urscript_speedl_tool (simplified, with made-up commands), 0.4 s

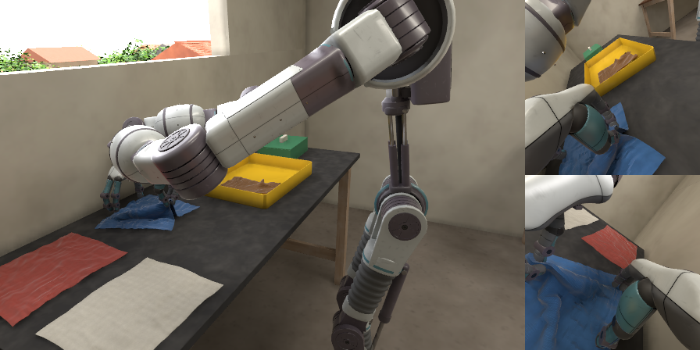R -495 513 1177, 0 100 0, -43 0 -90, 103, tips 22 -3 154, 30 119 155, 6 122 154. L -331 496 1122, 0 100 1, -51 1 -86, 0, tips 23 -45 151, 29 -65 153, 7 -58 153. Base. Camera 565, -1 35 94, 100 3 0

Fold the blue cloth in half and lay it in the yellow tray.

right: speedl(in_tool([-0.001, -0.011, -0.005, 0.01, 0.01, 0.00]), a=5)
right: rq_move(55)
right: set_thumb([0.000, 0.002, -0.002])
right: set_index([0.000, -0.003, -0.003])
right: set_middle([0.000, -0.018, 0.000])
left: speedl(in_tool([0.000, 0.000, 0.000, 0.00, 0.00, 0.00]), a=5)
left: rq_move(255)
left: set_thumb([0.000, 0.000, 0.000])
left: set_index([0.000, 0.000, 0.000])
left: set_middle([0.000, 0.000, 0.000])
set_base([0.000, 0.000, 0.000])
